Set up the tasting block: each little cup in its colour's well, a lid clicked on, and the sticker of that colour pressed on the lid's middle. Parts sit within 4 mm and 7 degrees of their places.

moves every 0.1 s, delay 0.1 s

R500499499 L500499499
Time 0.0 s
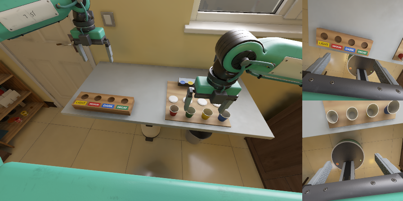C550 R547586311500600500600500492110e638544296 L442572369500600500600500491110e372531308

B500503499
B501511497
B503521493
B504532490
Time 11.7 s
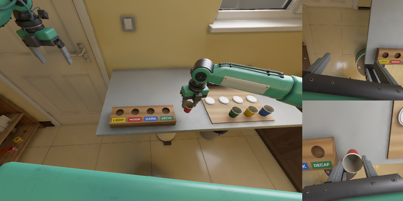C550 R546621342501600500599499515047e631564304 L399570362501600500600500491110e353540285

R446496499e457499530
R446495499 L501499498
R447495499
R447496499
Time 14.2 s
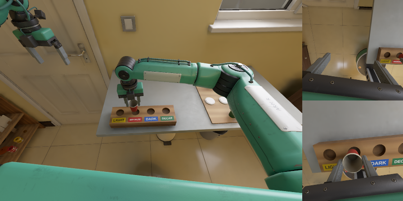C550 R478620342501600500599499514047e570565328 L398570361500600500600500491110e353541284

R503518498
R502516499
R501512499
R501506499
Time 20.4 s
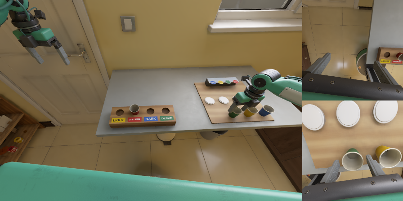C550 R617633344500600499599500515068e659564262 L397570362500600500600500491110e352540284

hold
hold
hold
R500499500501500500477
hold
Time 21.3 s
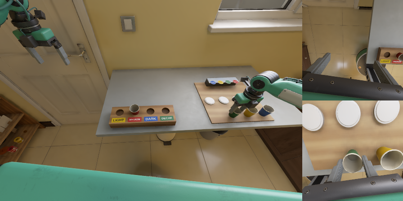C550 R617634344501600500599499515047e659564262 L397570362500600500600500491110e352540284

R487487499
R470487499
R456489500e491497524
R449490501
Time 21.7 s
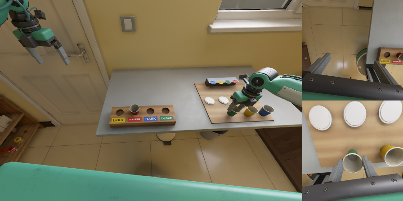C550 R610630344500600500599500515046e658564264 L397570362500600500600500491110e352540284

R446491500
R445492500
R445492500
R445493500e477502537
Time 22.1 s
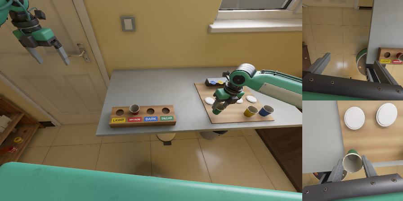C550 R587626344501600500599499515046e652564277 L397570362500600500600500491110e352540284

R445494500e475500537
R446494499e472501537
R446494499e470502536
R445493500500500501500e466502536
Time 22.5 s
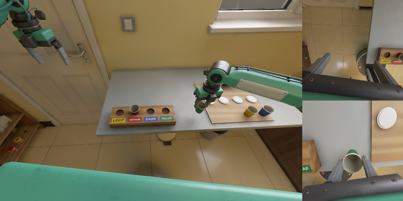C550 R563624344501600500599499515046e641565293 L397570361500600500600500491110e352540283

R445494500e463502535
R446495500e459502534
R449496500e460502530
R451496499e460501527
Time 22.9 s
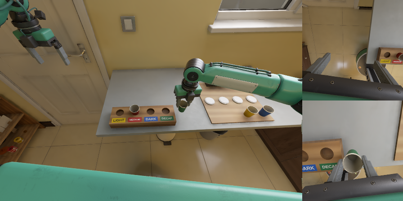C550 R536622344501600500599499515046e620565312 L397571361500600500600500491110e352540283

R462499499e467502520
R476501499e478504512
R489502499e488503506
Re496501502
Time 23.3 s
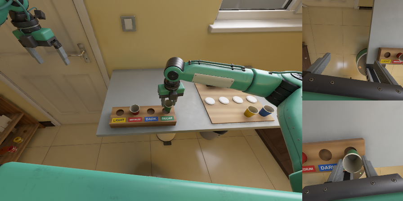C550 R522621344501600500599499515046e611566317 L397570361500600500600500491110e352540283

hold
hold
hold
hold
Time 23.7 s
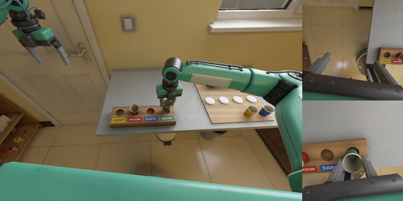C550 R521621344501600500599499515046e610565318 L397570361500600500600500491110e352540283

hold
R502500499
hold
hold
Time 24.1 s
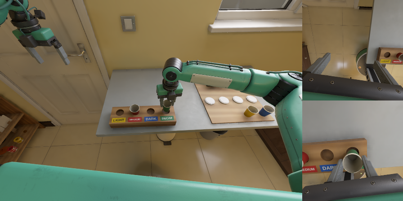C550 R521622344501600500599499515046e611566317 L397570361500600500600500491110e352540283

hold
R501503499
R501507499
R501512500
R500514500
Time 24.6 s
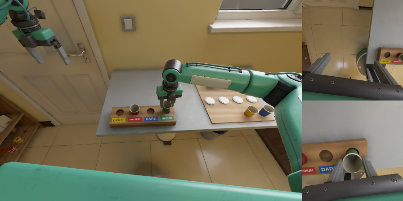C550 R522625344501600500599499515046e611567317 L397570361500600500600500491110e352540283

R500512499
R501509499
R501505499
R501502499500500500515
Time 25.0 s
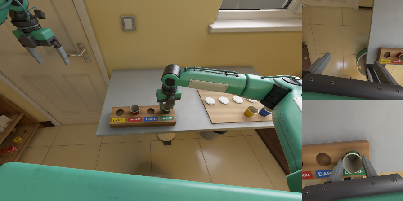C550 R521629344501600500599499515047e610570317 L397570361500600500600500491110e352540283

R501501499
hold
hold
hold
hold
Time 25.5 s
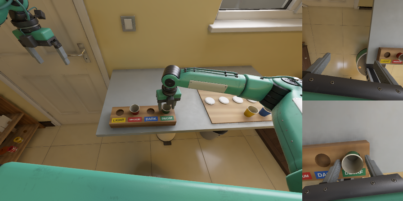C550 R521630344501600500599499515061e610570317 L397570361500600500600500491110e352540283

R501492499
R501484499
R504473499
R511464499e507481498
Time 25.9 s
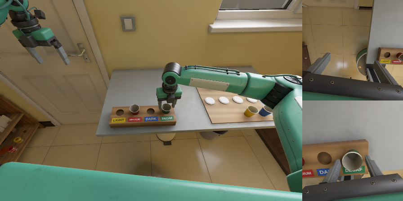C550 R522625344501600500599499515061e610569317 L397570361500600500600500491110e352540283

R527471498e520483490
R544484498e534489480
R553496499
R555501499500500500503
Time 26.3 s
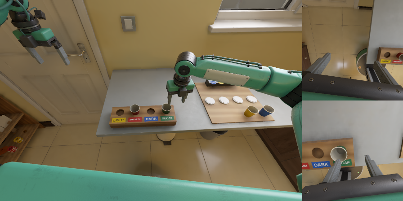C550 R535615345501600500599499515061e620562312 L397570361500600500600500491110e352540283

R554505498
R554505499
R553505499
R554505498e528498467
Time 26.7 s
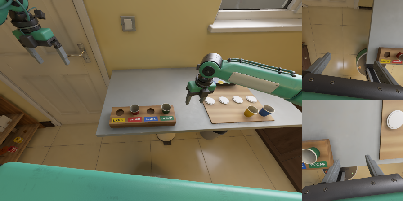C550 R559617345500600500599500515064e637563298 L397570361500600500600500491110e352540283

R554505498e526498466
R555505499e524497466
R555505499
R554504499
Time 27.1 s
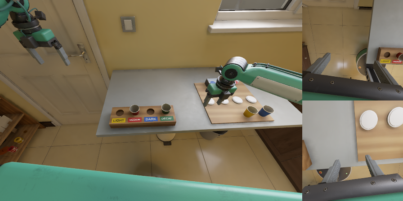C550 R582620345500600500599500515064e649562283 L397571361500600500600500491110e352540283

R553504499
R554505499500500500503
R554504499
R553504498
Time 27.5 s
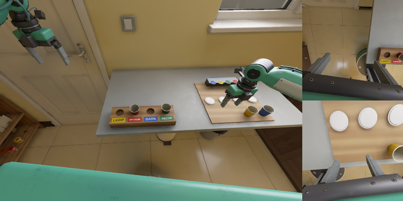C550 R606622345500600500599500515067e656562269 L397570361500600500600500491110e352540284

R553505498e507496481
R552505499
R549505499
R542506498
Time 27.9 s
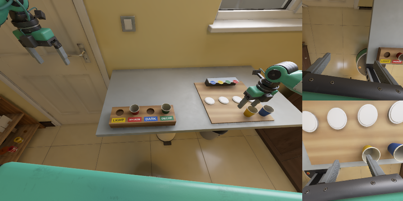C550 R629625346500600499599500515067e660561259 L397570362500600500600500491110e352540284

R529507499
R515507499
R506504499
hold
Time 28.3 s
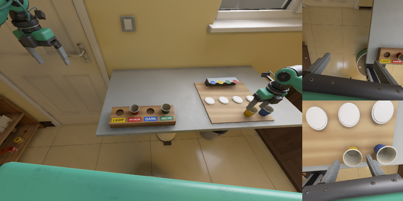C550 R640628346500600499599500515067e661562255 L397570362500600500600500491110e352540284

hold
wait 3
R498499499
hold
hold
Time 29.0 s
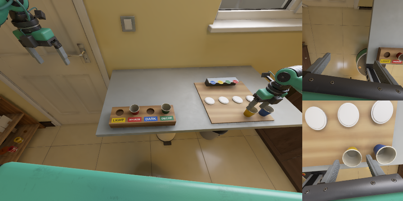C550 R639628346500600500599500515067e661562255 L397570362500600500600500491110e352540284

hold
R500505499
R500511499
R500513500
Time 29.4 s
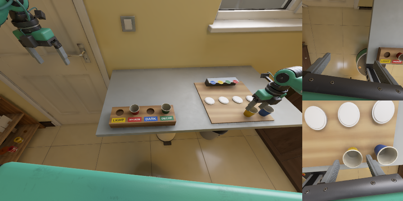C550 R639631346500600500599500515067e661563256 L397570362500600500600500491110e352540284

R499512500
R499508499
hold
hold
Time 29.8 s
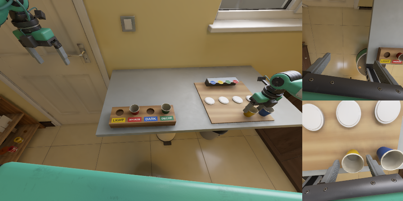C550 R639634346500600500599500515067e661564256 L397570362500600500600500491110e352540284

hold
R500499499500500499478
hold
hold
hold
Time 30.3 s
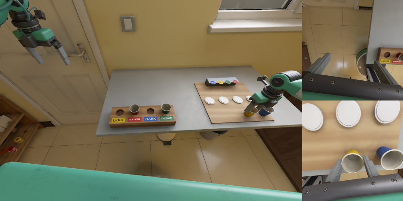C550 R639634346501600500599499515051e661564256 L397570362500600500600500491110e352540284

R500495499
R499489499
R490483499
R475479499
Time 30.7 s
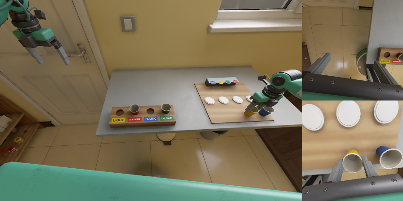C550 R639632346501600500599499515047e661563256 L397570362500600500600500491110e352540284

R461480499e497494512
R452483498
R446486498500500501500
R446490498
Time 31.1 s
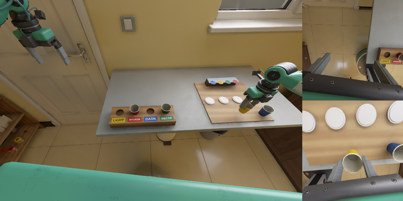C550 R624624345501600500599499515047e660561260 L397570362500600500600500491110e352540284

R446491499
R445492499
R445493498e487499530
R445493498e483498534
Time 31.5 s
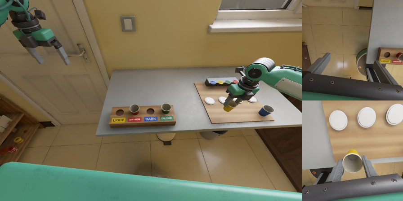C550 R600620345501600500599499515047e656562270 L397570362500600500600500491110e352540284

R446493498e481499535
R446493498
R446493498
R446493498
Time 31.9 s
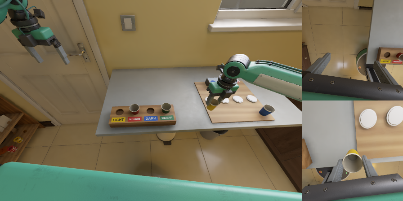C550 R576617344501600500599499515047e648560285 L397569361500600500600500491110e352540284

R446493498
R446493498
R445493498e463497536
R446493498e461496534
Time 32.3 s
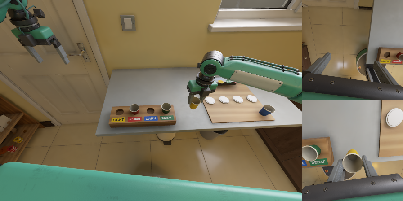C550 R552614343501600500599499515047e635561300 L397569361500600500600500491110e352540284

R447493498e461497531
R446494498
R447493498
R447493498
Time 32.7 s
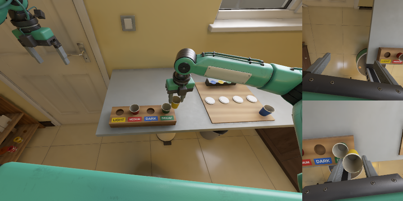C550 R528611342501600500599499515047e617560315 L397570361500600500600500491110e352540283

R448493498
R447493498
R447493498e450496516
R447494497e450493513
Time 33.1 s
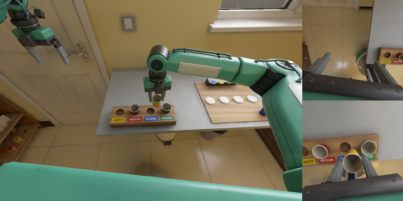C550 R502609342501600500599499515047e590558326 L397570361500600500600500491110e352540283

R446496497
R447499498
R448502498
R449507498
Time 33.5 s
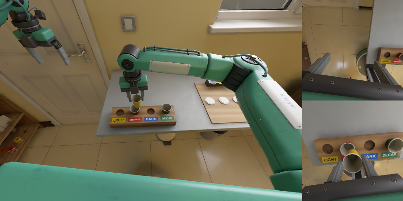C550 R480608341501600500599499515047e572558329 L398571361500600500600500491110e352540283

R454516498
R464526498e464513496
R478527499e475511497
R491521499e488510498
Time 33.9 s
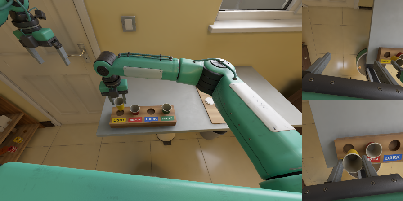C550 R460616340501600500599499515047e553562328 L398571361500600500600500491110e353540283

R500512499
hold
hold
hold
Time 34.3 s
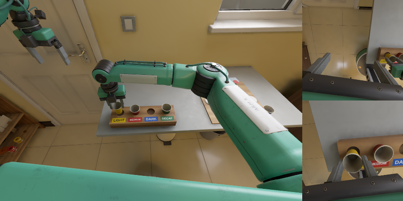C550 R458622340501600500599499515047e550564327 L398570361500600500600500491110e353540283

hold
hold
hold
R503499499
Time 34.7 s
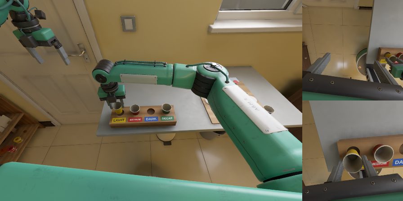C550 R458622340501600500599499515047e550564327 L398570361500600500600500491110e353540283

hold
hold
hold
R501503499
